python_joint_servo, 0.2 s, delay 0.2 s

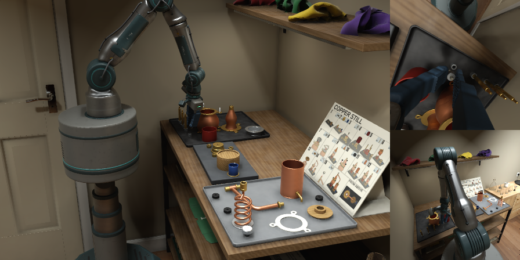R joints 2 35 128 34 24 -48, 436 42 77, -5 23 -97, -23 94 24, 16. Torso joints 272. Base. Camera -51 -1941 825, 23 90 -36, 97 -25 -2
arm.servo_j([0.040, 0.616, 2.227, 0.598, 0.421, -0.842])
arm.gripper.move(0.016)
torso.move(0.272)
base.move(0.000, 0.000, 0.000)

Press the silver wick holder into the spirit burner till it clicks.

arm.servo_j([0.235, 0.585, 2.125, 0.406, 0.570, -0.824])
arm.gripper.move(0.008)
